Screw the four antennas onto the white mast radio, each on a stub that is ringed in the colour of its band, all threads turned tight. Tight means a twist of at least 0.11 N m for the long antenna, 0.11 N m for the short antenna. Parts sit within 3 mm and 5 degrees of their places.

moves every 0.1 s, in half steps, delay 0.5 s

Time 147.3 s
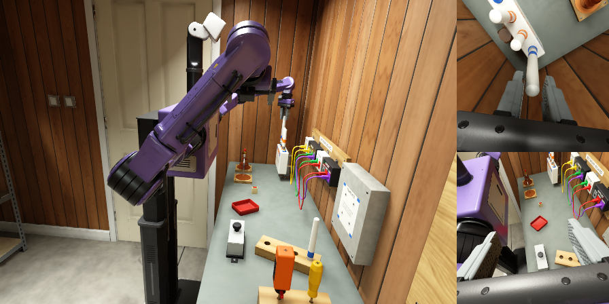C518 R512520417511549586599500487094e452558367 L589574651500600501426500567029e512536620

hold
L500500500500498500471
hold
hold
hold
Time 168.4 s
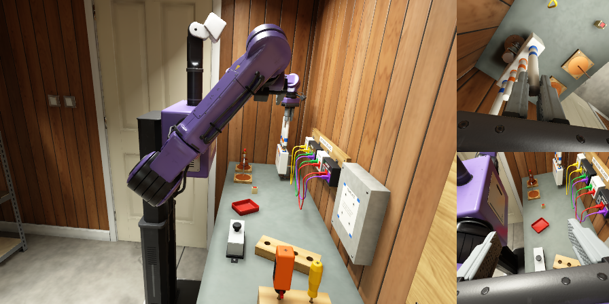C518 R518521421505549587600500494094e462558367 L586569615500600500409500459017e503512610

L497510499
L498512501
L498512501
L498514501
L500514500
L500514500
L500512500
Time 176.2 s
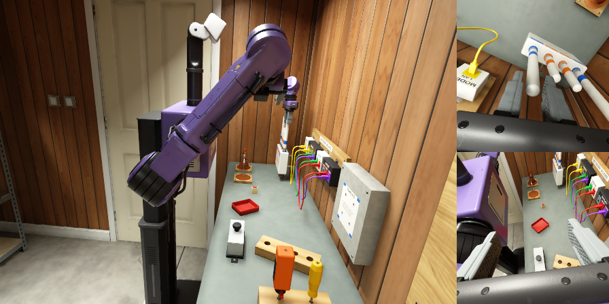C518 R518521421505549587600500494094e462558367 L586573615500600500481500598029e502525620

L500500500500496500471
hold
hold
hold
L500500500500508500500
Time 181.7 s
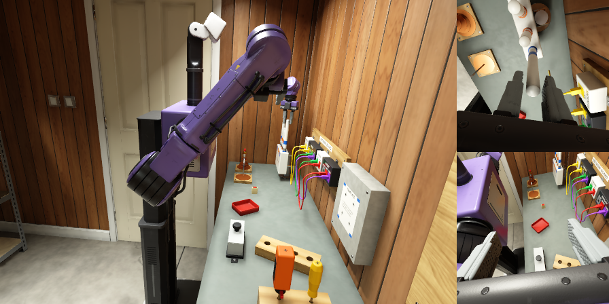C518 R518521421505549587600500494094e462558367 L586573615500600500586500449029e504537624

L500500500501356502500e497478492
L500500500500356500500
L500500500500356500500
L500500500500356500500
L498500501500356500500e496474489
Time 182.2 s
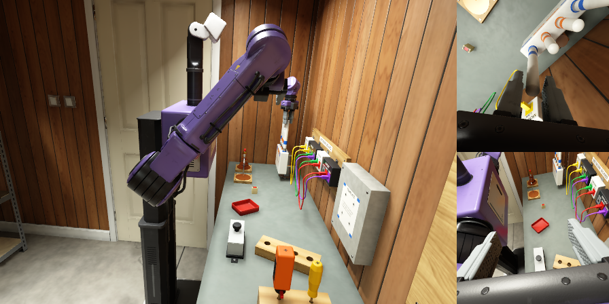C518 R518521421505549587600500494094e462558367 L586573615500600500582500558029e503533623

L500498500500356500500
L500500500500356500500
L500498500500356500500e498466482
L498500501500380500500
L498500501500426500500
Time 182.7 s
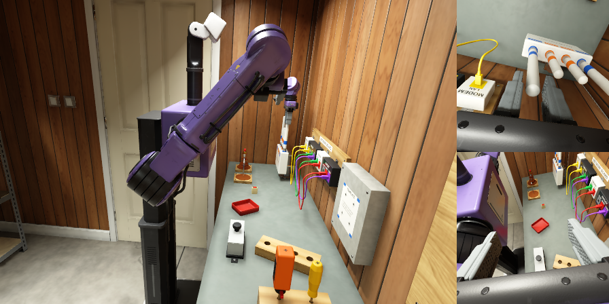C518 R518521421505549587600500494094e461558367 L586573615500600500491500600029e503527621

L500500500
hold
L500500500500498500471
L500500500
hold
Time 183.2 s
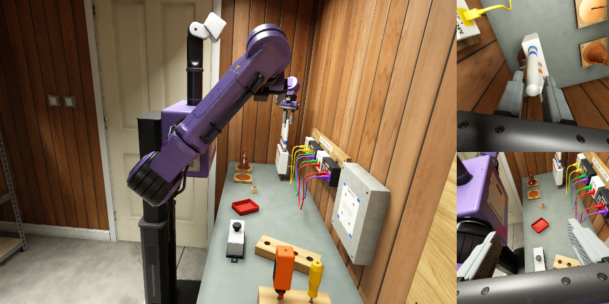C518 R518521421505549587600500494094e462558367 L586573615500600500415500553029e502521618

hold
L500500500500526500500
L500500500500570500500
L500500500499612498500e500532519
L500500500499636498500
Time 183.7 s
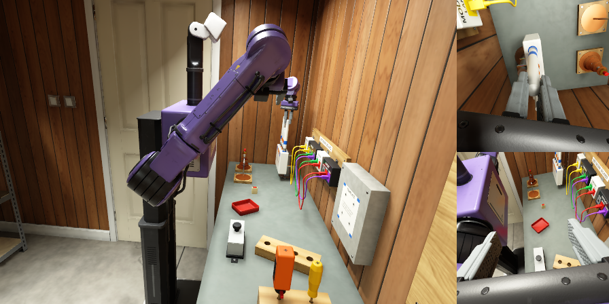C518 R518521421505549587600500494094e461558367 L586573615500600500408500540017e502520617

L500500500499642498500
L500500500500644500500e504536518
L500500500500644500500
L500500500500644500500
L498500501500644500500
L498500501500644500500e503526509
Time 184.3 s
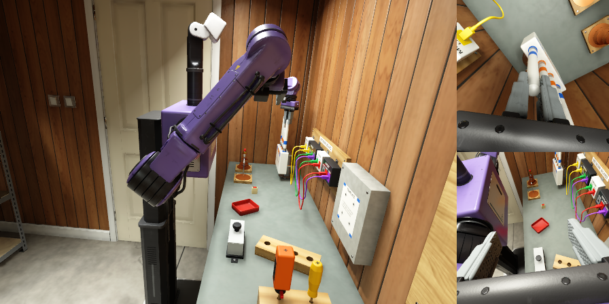C518 R518521421505549587600500494094e462558367 L586573615500600500440500580017e502523619

L498500501500644500500
L500500500500644500500
L498500501500644500500e504524507
L498500501500644500500
L500500500500644500500
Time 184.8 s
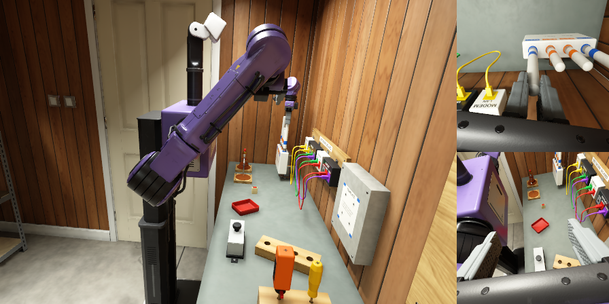C518 R518521421505549587600500494094e462558367 L586573615500600500539500592017e503529622

L500500500500644500500
L498500501500644500500e506522504
L498500501500644500500
L500500500500644500500
L500500500500644500500
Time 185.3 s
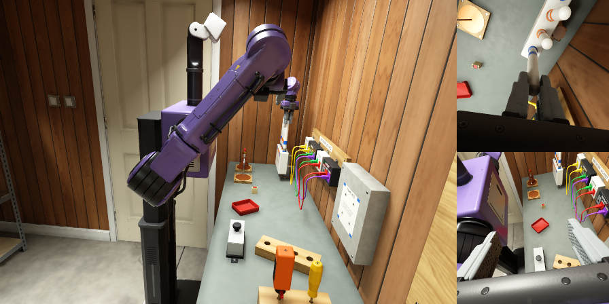C518 R518521421505549587600500494094e462558367 L586573615500600500599500512017e504535624

L498500501500644500500
L498500501500644500500e503520503
L500500500500644500500
L500500500500644500500
L498500501500620500500
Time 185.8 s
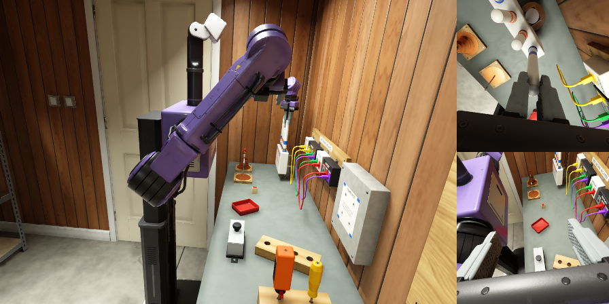C518 R518521421505549587600500494094e462558367 L586573615500600500560500420017e505539625

L498500501500576500500
hold
hold
hold
hold
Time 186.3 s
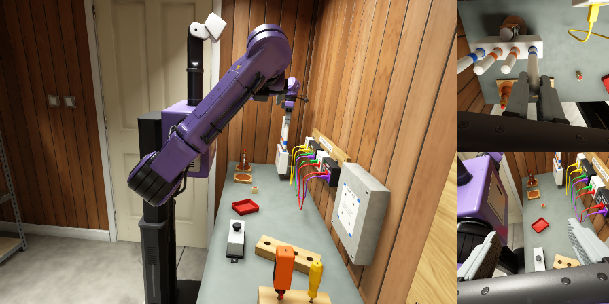C518 R518521421505549587600500494094e462558367 L586573615500600500461500408017e506542625

L500498500500500500512
hold
hold
L500500500
L500500500500474500500
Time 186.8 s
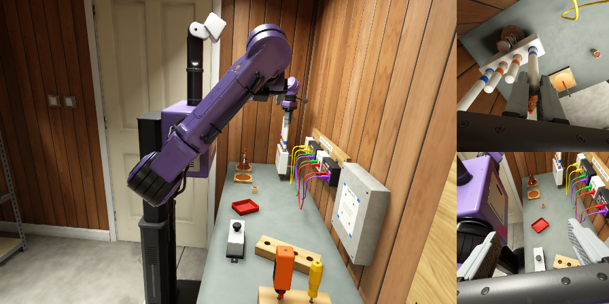C518 R518521421505549587600500494094e462558367 L586574615500600500433500426017e506543625

L500500500500430500500e498498501
L500500500500388500500
L500502500500366500500
L500500500500358500500
L500498500500356500500
L500498500500356500500
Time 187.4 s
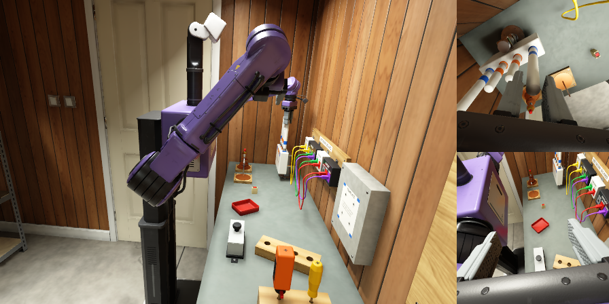C518 R518521421505549587600500494094e462558367 L586573615500600500435500424029e506543625

L498500501500356500500e497490499
L498500501500356500500
L498500501498356501500
L500500500498356501500
L500500500500356500500
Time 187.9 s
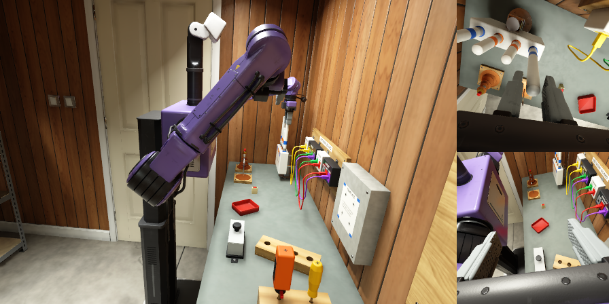C518 R518521421505549587600500494094e461558367 L586573615500600500519500402029e505540625

L500500500500356500500
L500500500500356500500e496480495
L500500500500356500500
L500500500498356501500
L500498500498356501500e497478492
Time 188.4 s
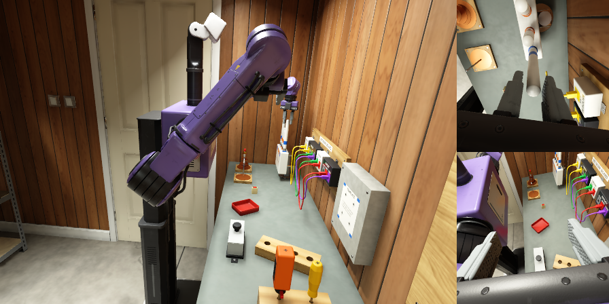C518 R518521421505549587600500494094e462558367 L586573615500600500591500458029e504537624

L500498500498356501500
L500498500501356502500
L499500498501356502500e499474490
L499500498500356500500
L500500500500356500500
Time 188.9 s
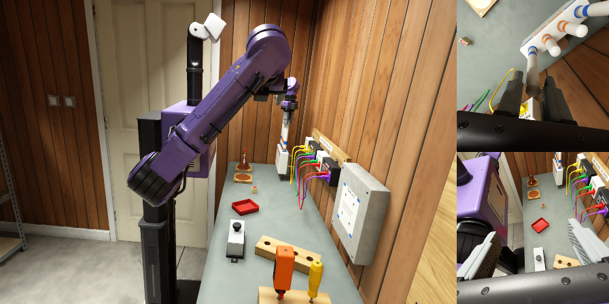C518 R518521421505549587600500494094e462558367 L586574615500600500582500558029e503532623

L500500500500356500500e497468484
L500500500500356500500
L500500500500380500500
L500498500500426500500
hold
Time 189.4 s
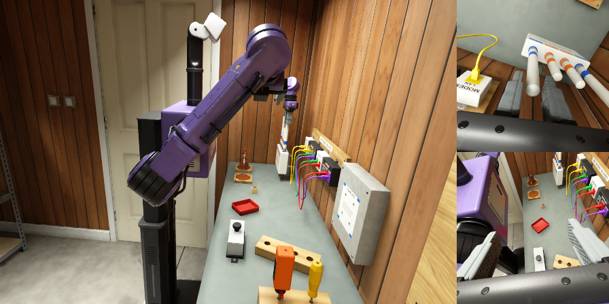C518 R518521421505549587600500494094e462558367 L586573615500600500481500598029e503527621

L498500501500492500500
L500500500500498500471
hold
hold
hold
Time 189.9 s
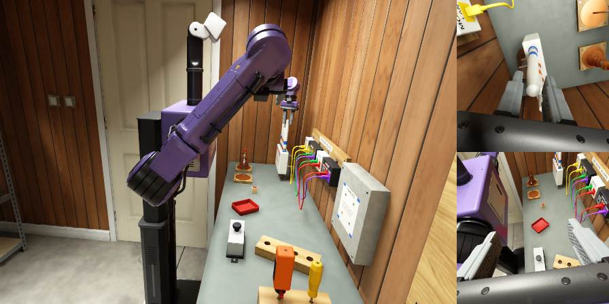C518 R518521421505549587600500494094e462558367 L586573615500600500410500544029e502520617

L500500500500526500500e499514509
L500500500500570500500
L500500500500612500500
L500500500499634498500e501536521
L500500500499642498500
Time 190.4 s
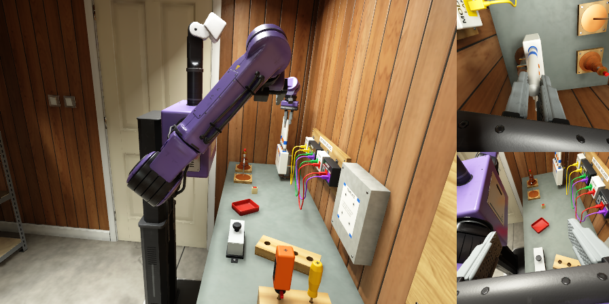C518 R518521421505549587600500494094e462558367 L586573615500600500408500540017e502519617

L500500500500644500500
L500500500500644500500e503532514
L500500500500644500500
L500500500500644500500
L500500500500644500500
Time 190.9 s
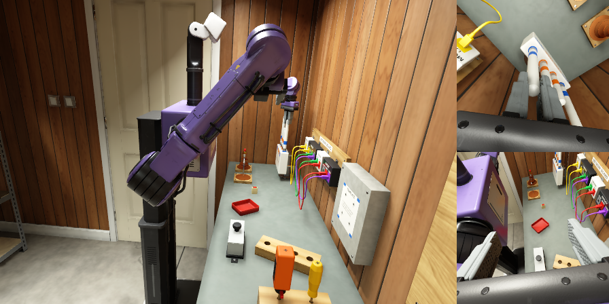C518 R518521421505549587600500494094e462558367 L586573615500600500440500580017e502523619

L500500500500644500500e503528509
L500500500500644500500
L500500500500644500500
L500500500500644500500
L500500500500644500500
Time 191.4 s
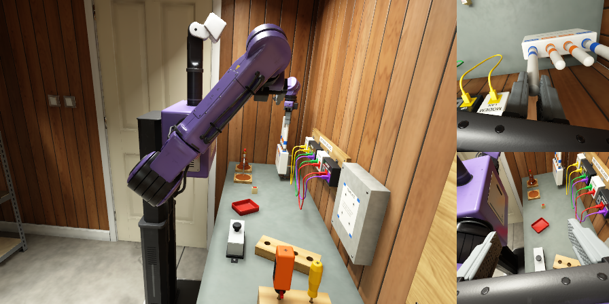C518 R518521421505549587600500494094e462558367 L586574615500600500539500592017e503530622

L500500500500644500500e504524505
L498500501500644500500
L498500501500644500500
L498500501500644500500
L498500501500644500500
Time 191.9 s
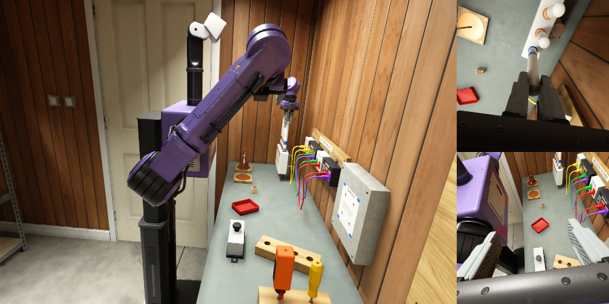C518 R518521421505549587600500494094e462558367 L586574615500600500600500502017e504535624

L498500501500644500500
L498500501500644500500e505520502
L498500501500644500500
L498500501500644500500
L498500501500620500500
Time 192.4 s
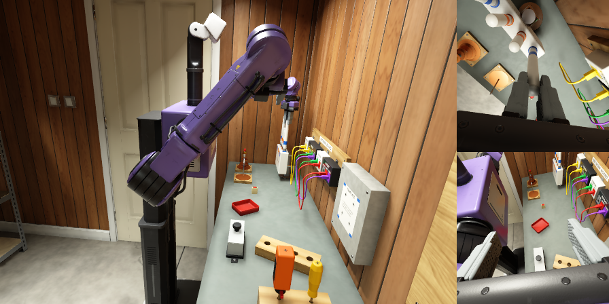C518 R518521421505549587600500494094e462558367 L586574615500600500552500414017e505539625

L498500501500576500500
hold
hold
hold
hold
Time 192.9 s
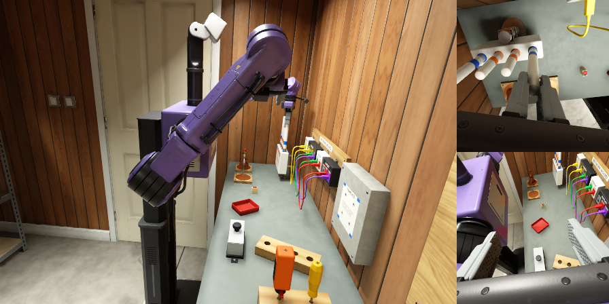C518 R518521421505549587600500494094e462558367 L586574615500600500461500408017e506542625

L498500501500500500512
hold
hold
hold
L502498499500474500500
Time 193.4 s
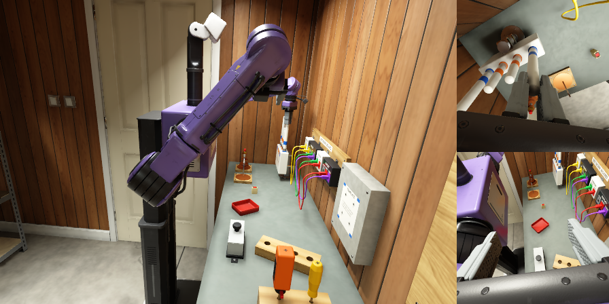C518 R518521421505549587600500494094e462558367 L586574615500600500433500426017e506543625

L502498499500430500500
L500498500500390500500e496490499
L500500500500366500500
L498500501500360500500
L500500500500356500500
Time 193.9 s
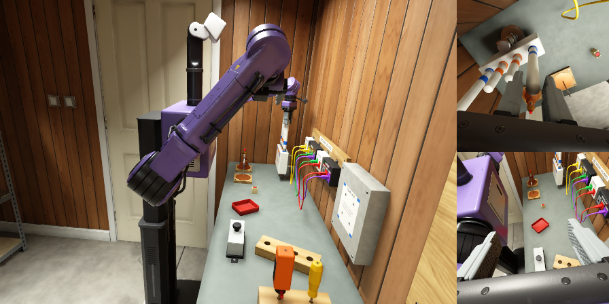C518 R518521421505549587600500494094e462558367 L586574615500600500433500426029e506543625

L500500500500356500500e496488499
L500500500500356500500
L500500500500358500500
L500500500500358500500
L500500500498358501500
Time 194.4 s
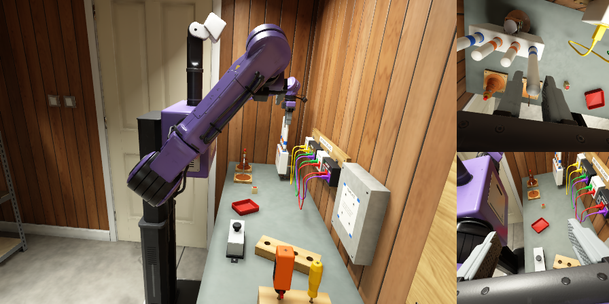C518 R518521421505549587600500494094e462558367 L586574615500600500498500400029e505541625

L500500500498356501500e497486497
L500500500498356501500
L500500500501356502500
L500500500501358502500
L498500501501358502500
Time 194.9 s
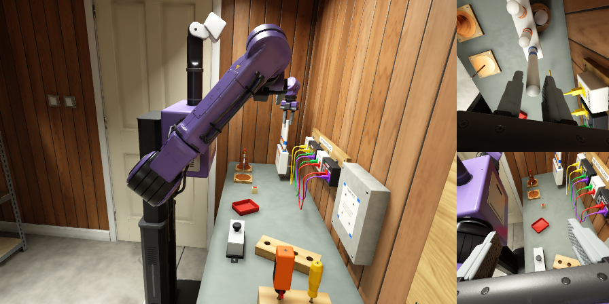C518 R518521421505549587600500494094e462558367 L586574615500600500590500457029e504537624

L499498498500358500500e494480494
L499498498500358500500
L500500500500356500500
L500500500500356500500e497474491
L500500500500356500500
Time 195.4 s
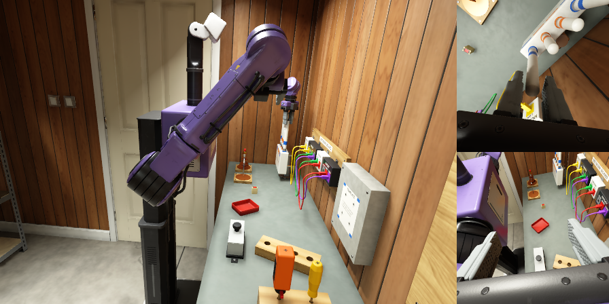C518 R518521421505549587600500494094e462558367 L586574615500600500583500556029e504533623

L500500500500358500500
L498500501500382500500e496476489
L498498501500426500500
hold
L501500502
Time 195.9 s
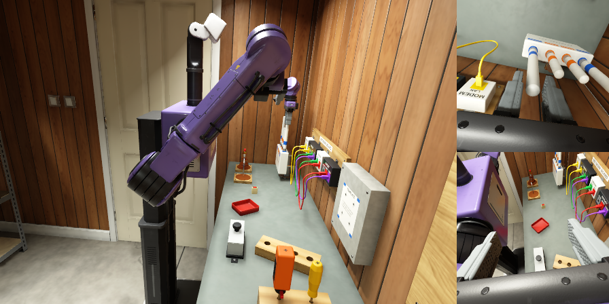C518 R518521421505549587600500494094e462558367 L586574615500600500493500600029e503528622

L501500502500500500471
hold
L500500500
hold
L500500500500522500500
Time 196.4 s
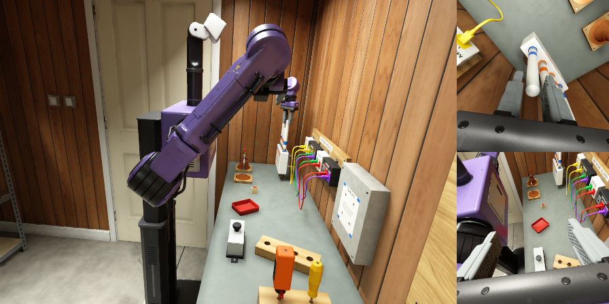C518 R518521421505549587600500494094e462558367 L586574615500600500435500576029e502524620

L500500500500564500500
L500500500500602500500
L500500500500624500500e503528514
L500500500500630500500
L500500500500632500500
L500500500500632500500e504528511
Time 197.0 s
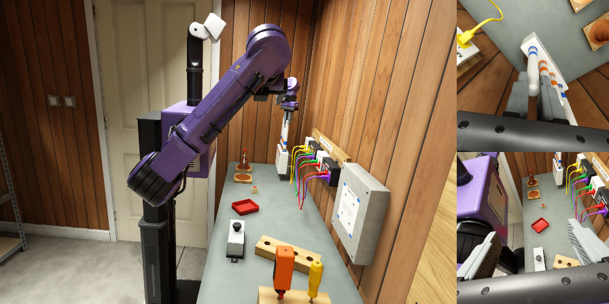C518 R518521421505549587600500494094e462558367 L586574615500600500437500578017e502524620

L498500501500632500500
L498500501500632500500
L500500500500632500500
L500500500500632500500
L500500500500632500500e504524505
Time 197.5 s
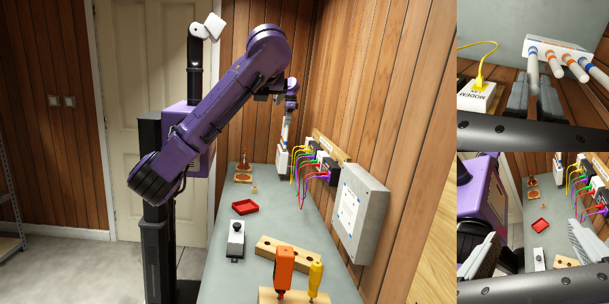C518 R518521421505549587600500494094e462558367 L586574615500600500515500599017e503529622

L500500500500632500500
L500500500500632500500
L498500501499632498500
L498500501499632498500
L500500500500632500500
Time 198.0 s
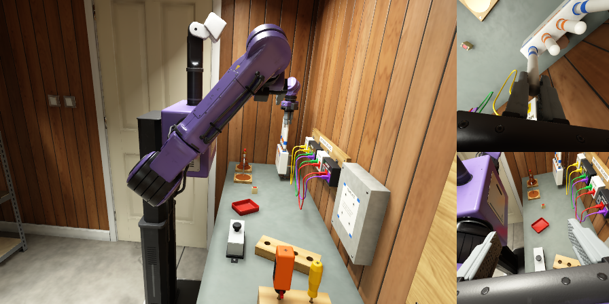C518 R518521421505549587600500494094e461558367 L586574615500600500590500544017e504533623

L500500500500632500500e505520502
L500500500500632500500
L498500501500632500500
L498500501500628500500
L498500501500620500500
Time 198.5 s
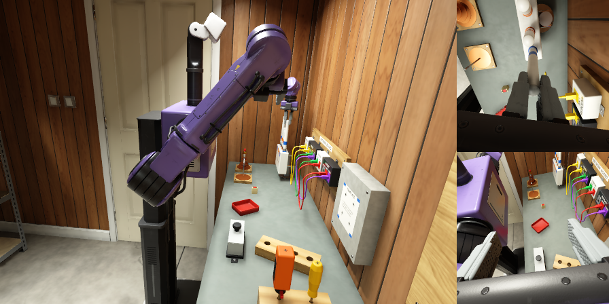C518 R518521421505549587600500494094e462558367 L586574615500600500588500452017e504537624

L498500501500606500500
L498500501500592500500
L498500501500578500500e503512501
L498500501500564500500
L500500500500552500500
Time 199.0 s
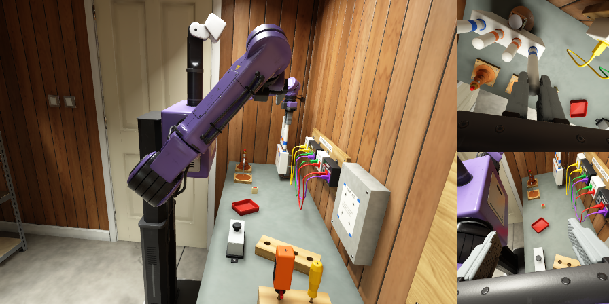C518 R518521421505549587600500494094e462558367 L586574615500600500511500401017e505541625

L500500500500540500500
L502500499500528500500
hold
L500500500
hold
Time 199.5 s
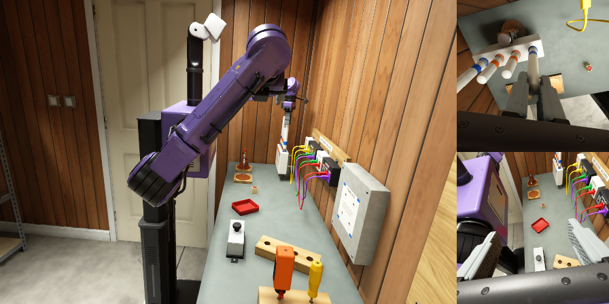C518 R518521421505549587600500494094e462558367 L586574615500600500452500412017e506543625

hold
L500500500500502500523
hold
hold
hold
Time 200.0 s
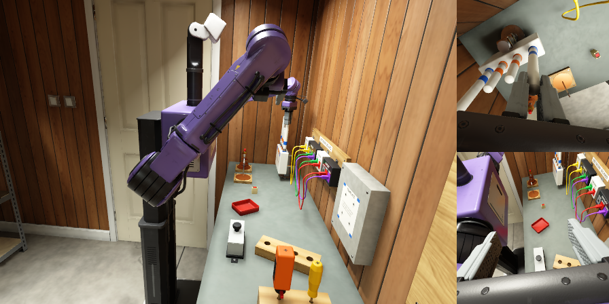C518 R518521421505549587600500494094e462558367 L586574615500600500434500425017e506543625

L500490500500496500500
L500474500500488500500
L495450498500476494506
L485428493505462484500
L470424487510454467516
L455436479517454450500
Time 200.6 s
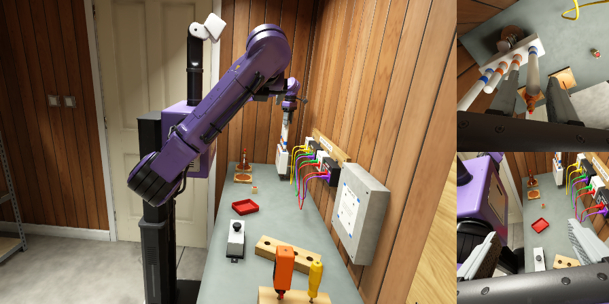C518 R518521421505549587600500494094e462558367 L586574615500600500433500426040e506543625

L448452478520460434515
L450462479521466425500
L458466483520472423513
L466470482518478424500
L473474484517484433506
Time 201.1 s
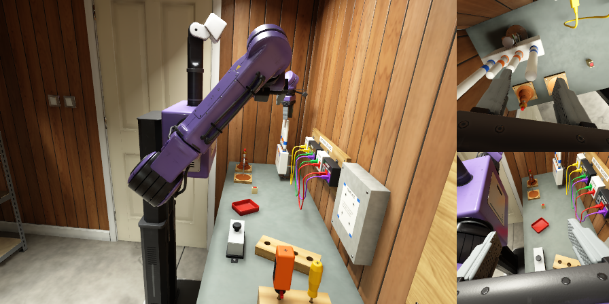C518 R518521421505549587600500494094e462558367 L584564614508600503448507415060e503540626

L481480488514488449500
L487486492508494468500
L493492498505496484500
hold
L500500500
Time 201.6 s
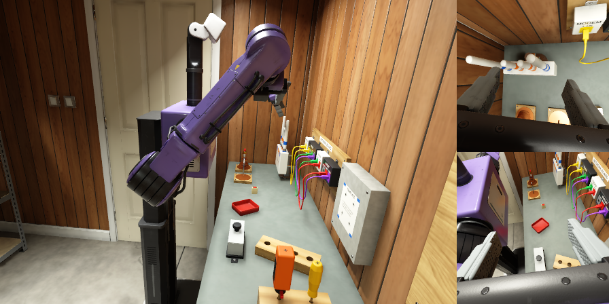C518 R517521421505549587600500494094e462558367 L575556611548585522480535409088e482551634

hold
hold
hold
hold
hold
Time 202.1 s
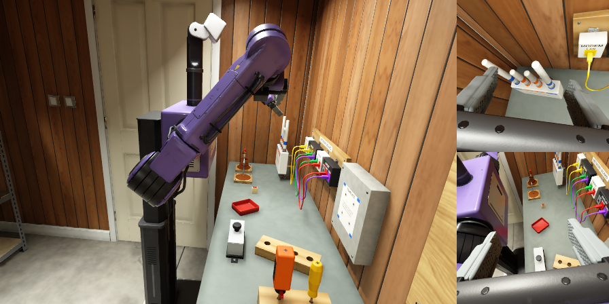C518 R518521421505549587600500494094e462558367 L572552609570564532499546411094e475558635

hold
hold
hold
hold
hold
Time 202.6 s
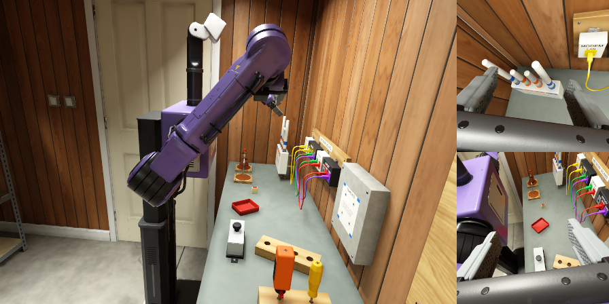C518 R518521421505549587600500494094e462558367 L572552609570564532499546411094e475557635

hold
hold
hold
hold
hold
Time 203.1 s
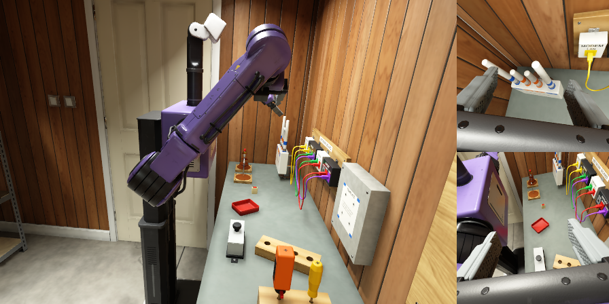C518 R518521421505549587600500494094e462558367 L572552609570564532499546411094e475557635

done
